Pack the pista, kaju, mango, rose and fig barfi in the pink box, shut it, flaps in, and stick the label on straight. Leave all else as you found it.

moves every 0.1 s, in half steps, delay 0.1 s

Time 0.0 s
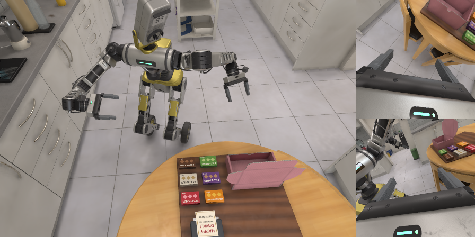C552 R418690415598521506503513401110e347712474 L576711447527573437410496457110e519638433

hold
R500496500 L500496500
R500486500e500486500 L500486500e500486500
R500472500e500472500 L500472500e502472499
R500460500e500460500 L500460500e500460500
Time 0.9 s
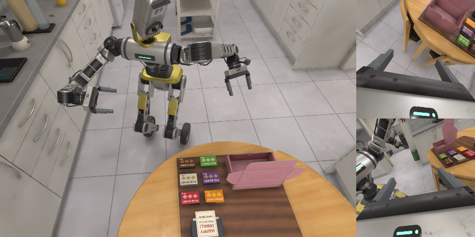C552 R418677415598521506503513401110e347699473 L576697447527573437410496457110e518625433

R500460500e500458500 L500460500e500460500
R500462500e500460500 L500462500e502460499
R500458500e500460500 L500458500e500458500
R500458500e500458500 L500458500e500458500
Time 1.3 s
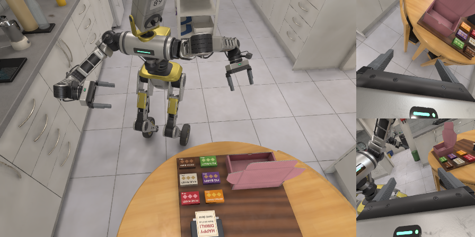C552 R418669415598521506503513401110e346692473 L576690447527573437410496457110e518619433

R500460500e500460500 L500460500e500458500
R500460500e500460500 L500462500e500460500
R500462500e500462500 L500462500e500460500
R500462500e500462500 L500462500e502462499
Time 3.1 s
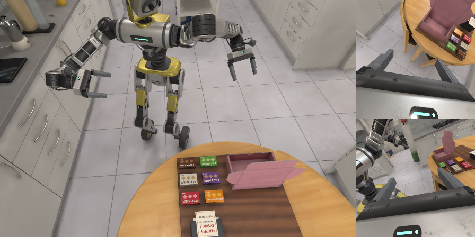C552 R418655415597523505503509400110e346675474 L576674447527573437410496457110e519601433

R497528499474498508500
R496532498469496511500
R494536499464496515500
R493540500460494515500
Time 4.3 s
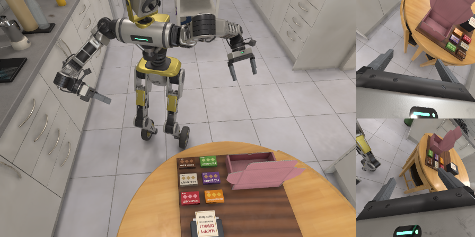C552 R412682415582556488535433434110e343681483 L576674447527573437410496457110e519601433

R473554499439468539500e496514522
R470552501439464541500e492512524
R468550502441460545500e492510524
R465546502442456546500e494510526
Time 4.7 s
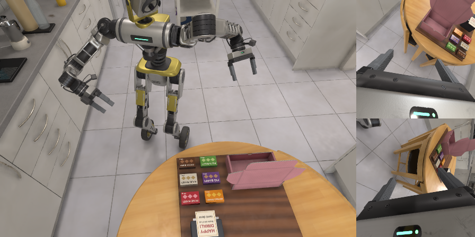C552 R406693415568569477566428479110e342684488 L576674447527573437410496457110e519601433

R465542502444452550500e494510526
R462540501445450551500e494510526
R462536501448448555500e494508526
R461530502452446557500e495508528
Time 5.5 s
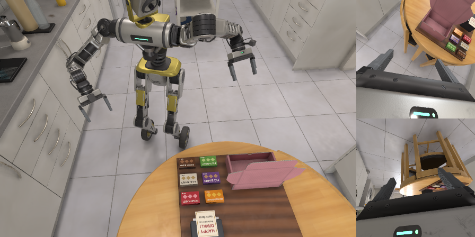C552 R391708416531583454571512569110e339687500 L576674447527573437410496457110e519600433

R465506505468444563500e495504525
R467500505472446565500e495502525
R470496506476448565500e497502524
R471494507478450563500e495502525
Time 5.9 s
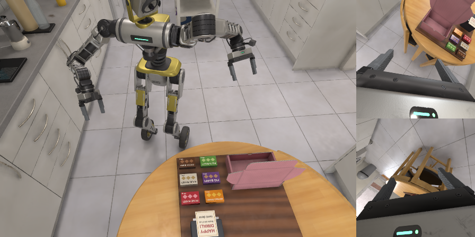C552 R383710417513581443524553581110e338688505 L576674447527573437410496457110e519600433

R474492508479452562500e495502525
R478488507484454562500e496500522
R480484506485456561500e496498519
R483484507489460558500e495498518
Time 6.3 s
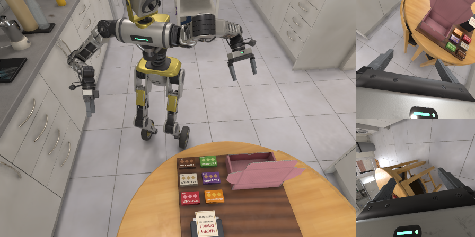C552 R377708419498575434468562571110e337688510 L576674447527573437410496457110e519600433

R484484508489464556500e498500518
R486482507491468552500e498500518
R488480508492470549500e498498516
R490480507494474545500e497498514
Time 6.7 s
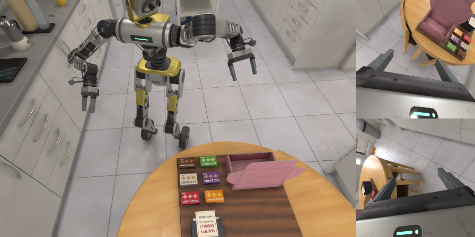C552 R374704421488567426428545553110e337688514 L576674447527573437410496457110e519600433

R492482506495476542500e499498513
R492484506497480538500e498498511
R494486506496482534500e498498511
R496486505497486528500e498500508
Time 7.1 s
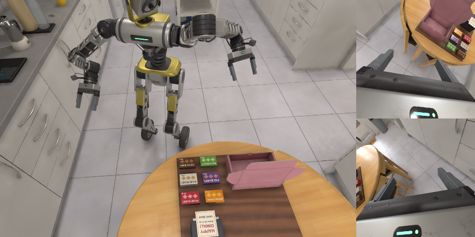C552 R372700422482559421409520536110e336687517 L576674447527573437410496457110e519600433

R498488504497488524500e500500507
R498490504498490518500e499500506
R498494504499494513500e498500504
R498496501500496507500
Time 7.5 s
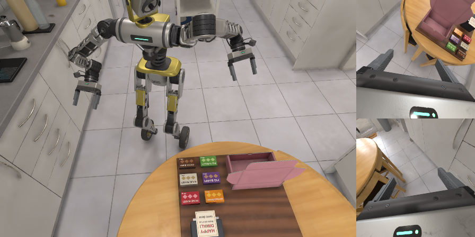C552 R372698423479554419404503527110e336687519 L576674447527573437410496457110e519600433

R500498500499498503500
hold
R500500500
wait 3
L501500502502500499500
L504498502502500496500
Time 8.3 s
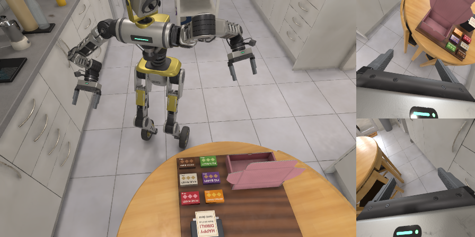C552 R371697423479553418403500525110e336687519 L576674447527573437410496457110e519601433

L508496504503500493500e499510491
L510494508506500491500e497516488
L511492509508500490500e494520485
L514490510508502487500e493522483
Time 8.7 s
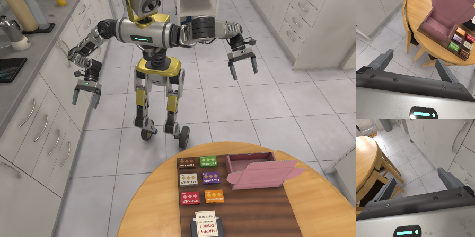C552 R371697423479553418403500525110e336686519 L577673448530574439410501457110e519602431

L517488510510502483500e490526482
L519486511511502481500e491532480
L519482511514504478500e490536478
L521478513516506477500e488540475
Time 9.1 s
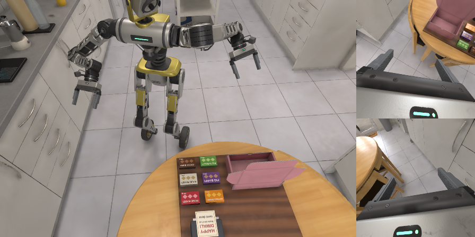C552 R371697423479553418403500525110e336687519 L581670450538574444410515459110e517608427

L519476511516506474500e487546477
L520472508518508473500e488554475
L521468505521510471500e485556474
L518466502522512468500e486562476
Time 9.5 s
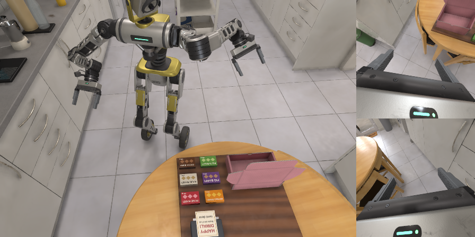C552 R371697423479553418403500525110e336687519 L585665452549572451413536466110e514618422

L516464499524512467500e487568480
L514462493527514465500e484572484
L510462486529518464500e485574488
L507462481530522463500e489582491
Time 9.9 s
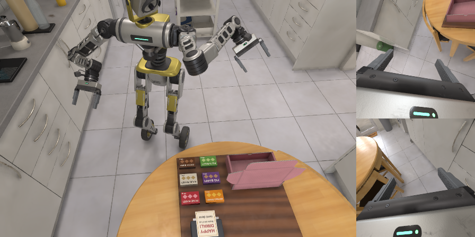C552 R371697423479553418403500525110e336686519 L589658452562567459422561483110e511632418

L502462474533524463500e493588497
L496464466536526464500e492590503
L489470459537528463500e490592510
L483476454539532464500e493594514
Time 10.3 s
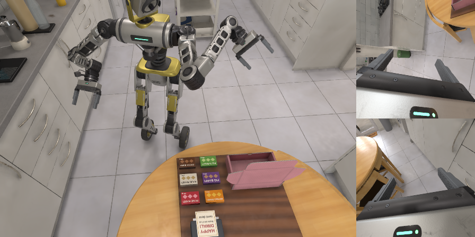C552 R371697423479553418403500525110e336687519 L589650446572558462442580513110e509650417

L479484447541534465500e494594523
L474492443544536465500e497594531
L466504439545540467500e497596538
L459514436546542469500e500594546
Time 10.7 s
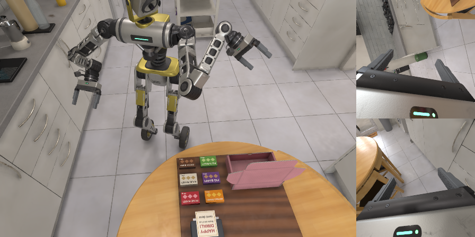C552 R371697423479553418403500525110e336686519 L584646436577550460472582549110e507671422

L454526432549546469500e501590552
L443536420551556468500e507588560
L431542402550572466500e515580565
L419546395547584466500e522566565
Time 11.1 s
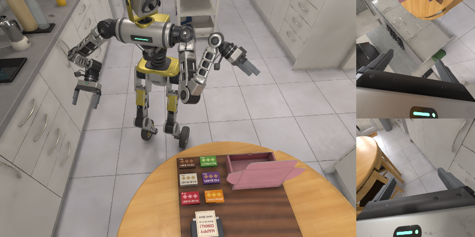C552 R371697423479553418403500525110e336687519 L574651420573548452512561579110e508690433

L414542401541586465500e528552559
L413530411532586461500e532538551
L411512418522586454500e535528544
L407496423510586447500e537522540
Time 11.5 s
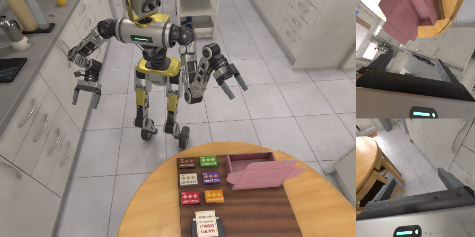C552 R371697423479553418403500525110e336687519 L554660398545549426577521560110e515704448

L397486430502586446500e539516536
L388482441494584448500e541510535
L380486455489582452500e540508534
L374494471486582458500e540508534
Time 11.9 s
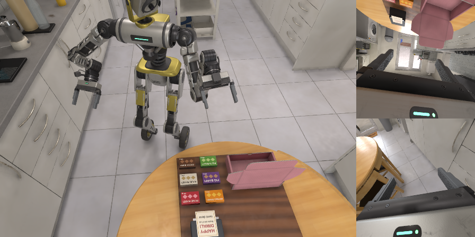C552 R371697423479553418403500525110e336686519 L535659385515540410599488512110e522706454

L371500488485580467500e539504532
L372504504485576474500e539502532
L376508521484572480500e536500531
L384510532485568486500e535498530
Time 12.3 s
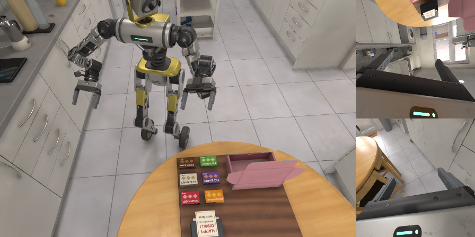C552 R371697423479553418403500525110e336687519 L508659383472533410583462460110e530707461

L394510543486564493500e535496530
L404510548486562497500e535494530
L412516552485558496500e536490529
L426528548482552488500e542486527
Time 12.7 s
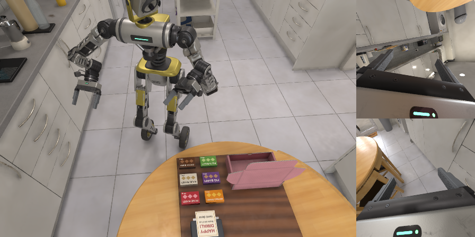C552 R371697423479553418403500525110e336687519 L485663391435529430553451431110e537707467

L448546530478540479500e545482523
L471558510475526466500e541480518
L488566496472516459500e535478513
L498570489473512456500e533478509
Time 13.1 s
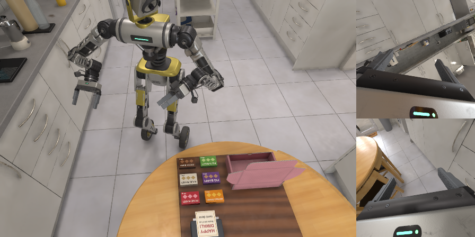C552 R371697423479553418403500525110e336687519 L473672398421532447523435428110e546703472

L505570489473512456500
L509564489474512457500
L512560492478510460500
L513552494480510463500
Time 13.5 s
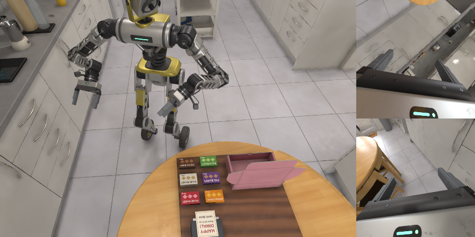C552 R371697423479553418403500525110e336686519 L473687396429545446493419442110e552699474

L512546497482510466500
L511540498485510471500
L509532499490508478500
L509524499492506484500
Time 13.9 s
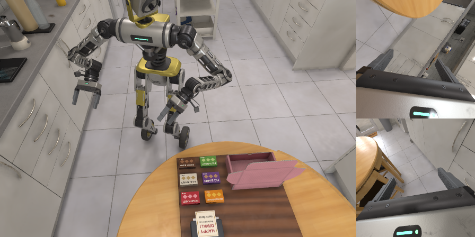C552 R371697423479553418403500525110e336686519 L476697395437554444468417455110e555696475

L506516498494504487500
L504510499497504492500
L502504499498502497500
hold
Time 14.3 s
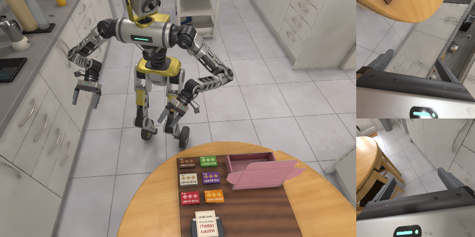C552 R371697423479553418403500525110e336686519 L477701395440557444458418460110e557694475

hold
hold
B500500503
B500500508
B500500515
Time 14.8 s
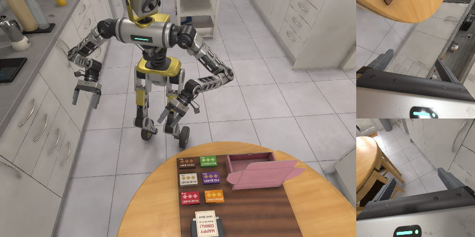C552 R372697423479553418403500525110e336686519 L477701395440557444458418461110e557694475

B500500523
L501500502 B500500530
R502500499 B500500536
B500500543
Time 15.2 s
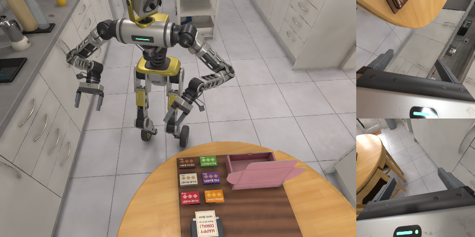C552 R378697418484553417402500519110e336686511 L485701397444557440461418458110e560694482

L502500499 B500500549
B500500555
B500500560
B500500565
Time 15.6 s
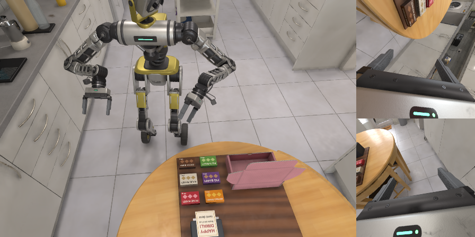C552 R393697408496553415400500505110e338687495 L502701403453557433467418453110e564694497

R502500499 L501500502 B500500569
B500500573
B500500577
B500500580
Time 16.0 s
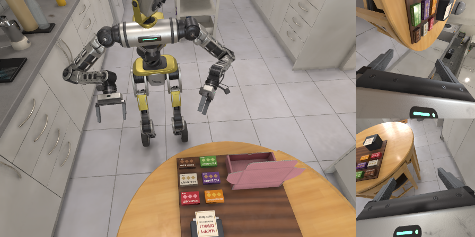C552 R416697398513553416401500485110e345687472 L524701415467557425477418448110e566694520

L500500500500498500500 B500500583
B500500584
L500500500 B500500585
B500500586
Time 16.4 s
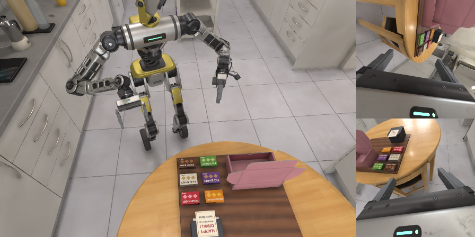C552 R446697392533553422408500461110e360687447 L547701435487557419491418444110e561694547

B500500586
B500500586
B500500584
B500500583
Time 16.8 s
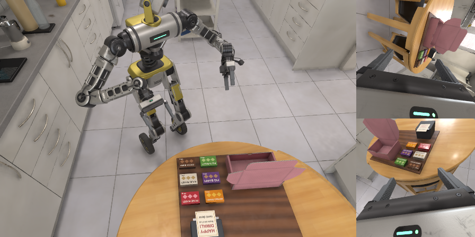C552 R478697395552553433421500439110e381687425 L565701461508557418506418443110e551694573

B500500580
B500500577
B500500573
B500500570
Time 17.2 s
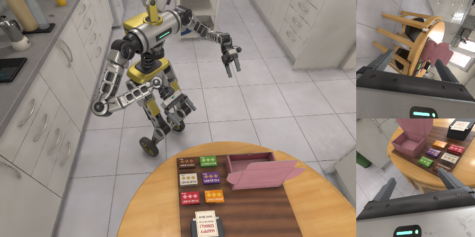C552 R507697404566553447437500422110e405687410 L575701489527557423519418446110e534694595

B500500566
B500500560
B500500554
L501500497 B500500549
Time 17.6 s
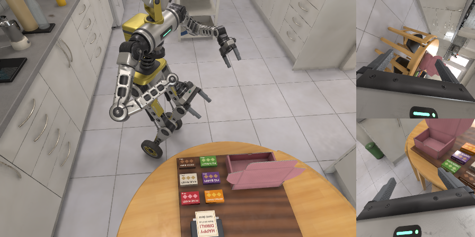C552 R528697417575553461454500411110e427687403 L578701514542557430529418451110e518694609

B500500543
R497500499 B500500537
B500500530
B500500523
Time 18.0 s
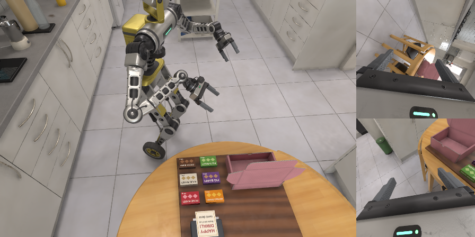C552 R541697427580553471466500406110e442687400 L578701530551557436535418455110e505694616

B500500516
R499500498 L501500497500502500500 B500500509
B502500503
B508500500
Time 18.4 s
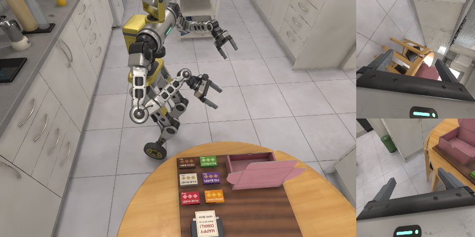C552 R545697432581553475471500404110e448687400 L577701536554557438538418457110e500694619

R502500499 B517500499
B527500500
B536500500
B545500500
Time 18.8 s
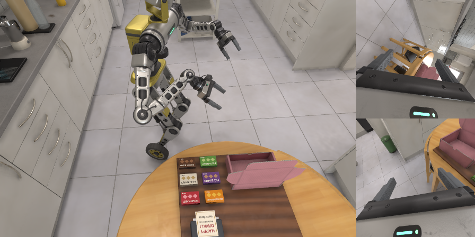C552 R551697430581553475471500404110e454686398 L583701534554557438537418457110e507694617

B552500499
B558500499
B563500499
B567500500
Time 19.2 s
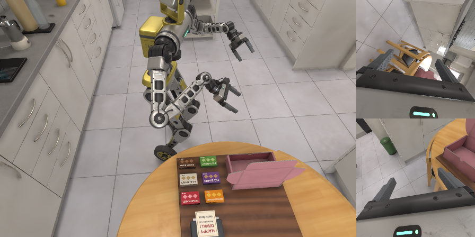C552 R571697423581553475471500404110e474686391 L604701528554557438537418457110e527694611

B569500500
B570500500
B570500499
B569500499
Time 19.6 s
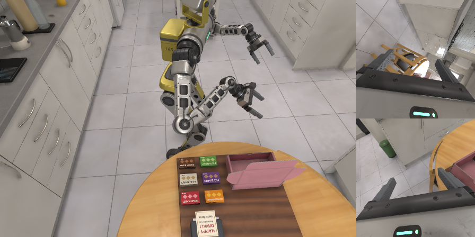C552 R599697415581553475471500404110e502686383 L632701519554557438537418457110e555694602

B566500499
B561500500
L498500501 B555500500
B548500500
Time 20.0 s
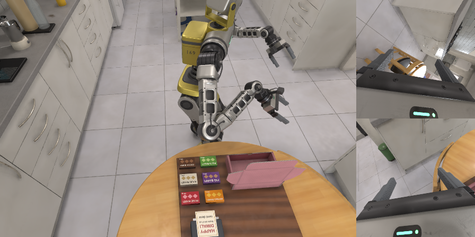C552 R626697406581553475470500405110e529686374 L659701510553557438537418456110e583694594

B541500499
B533500499
B524500500
B514500500
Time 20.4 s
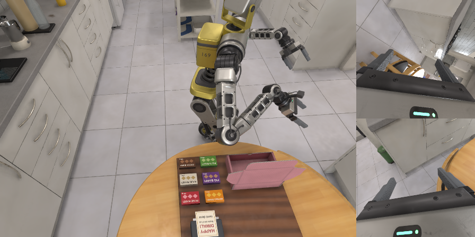C552 R643697400581553475470500405110e546686369 L676701505553557438537418456110e600694588

hold
B500500495
B500500487
B503500478
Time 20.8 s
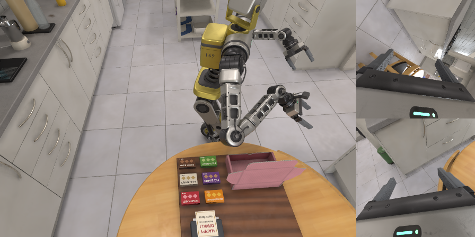C552 R646697399581553475470500405110e549686368 L679701503553557437537418456110e604694587

L501500497 B504500470
R499500498 B505500463
B505500455
B506499448
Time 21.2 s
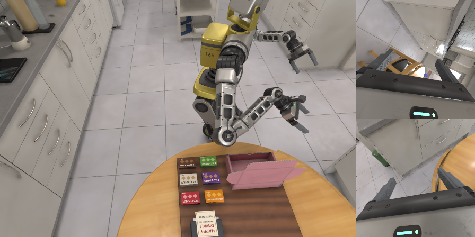C552 R640697391578553468462500408110e540686368 L682701492548557433533418453110e613694582

L502500499 B507499442
B508500436
B508500431
R500500500 L500500500 B508499426
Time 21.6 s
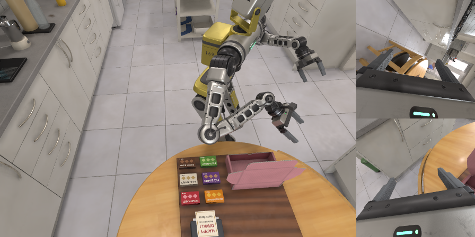C552 R625697377572553455447500415110e523686372 L684701469536557426525418448110e631694570

L499500498 B508499423
B509499420
R500500500 B509500417
B509500416
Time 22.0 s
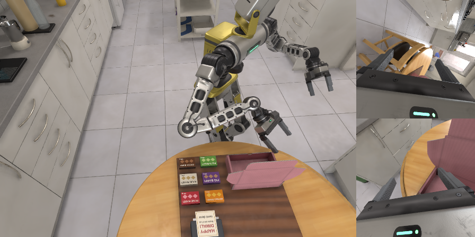C552 R602697363560553440429500429110e501686381 L680701440518557420513418444110e652694549

R497500499500502500500 B509499415
B510499416
B510499417
B509499419
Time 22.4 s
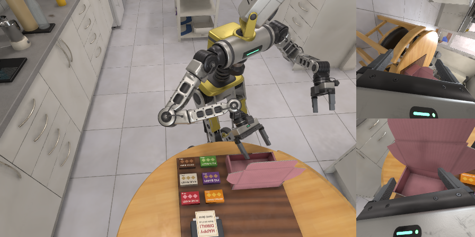C552 R573697354543553427413500450110e480686396 L668701408498557418498418443110e668694521

B508499421
R500500500 B508500425
B508500429
B507500434
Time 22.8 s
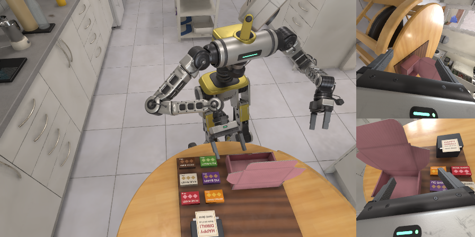C552 R545697352525553419404501471110e465686415 L650701383479557421485418445110e677694493

B507499440
R500500500 B506499446
R502500499 L501500502 B505500453
B504500460
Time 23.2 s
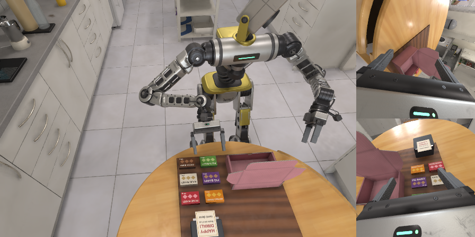C552 R524697355509553416401501489110e456686431 L633701366465557426475418448110e679694470

B504500468
B503500476
R502500499 B502500484
L503500501 B501500492
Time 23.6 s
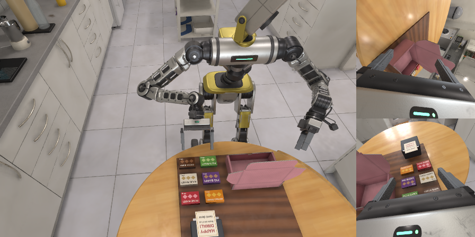C552 R513697358501553415400501499110e453686441 L622701359457557430470418451110e678694457

R502500499 L503500501
R502502499500498500500
hold
hold
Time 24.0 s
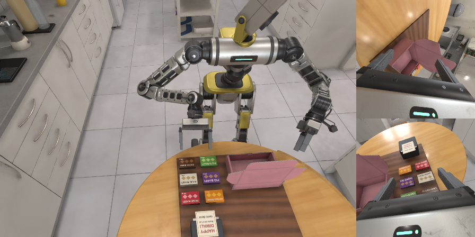C552 R512697358500553415400500500110e453687442 L621701358456557431470418452110e678694455

hold
R505510504503500501486
R513522508506498501500
R525542515513496501500
